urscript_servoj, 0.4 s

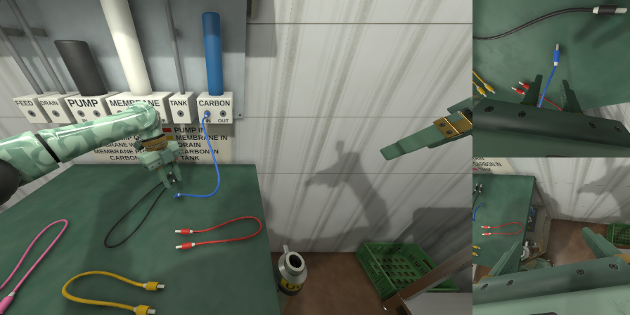R joints 112 74 -53 124 144 -122 76, 426 -307 323, 52 20 -83, 34 -94 -1, 110. L joints 105 35 -93 69 144 -110 123, 586 210 103, -14 -22 -96, 80 -60 2, 34. Torso joints 259. Base. Head 0 33. Camera 189 0 454, 84 0 -55, 0 -100 0
servoj([1.9477, 1.2924, -0.9163, 2.1642, 2.5176, -2.1298, 1.3281]) # right
rq_move(0) # right
servoj([1.8409, 0.6036, -1.6183, 1.2062, 2.5205, -1.9271, 2.1539]) # left
rq_move(177) # left
set_torso([0.259])
set_base([0.000, 0.000, 0.0000])
set_head([-0.0003, 0.5774])

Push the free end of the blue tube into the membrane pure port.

servoj([1.7327, 0.6573, -1.6023, 1.1343, 2.5683, -1.8505, 2.1416]) # left
set_base([0.000, 0.000, -0.0002])
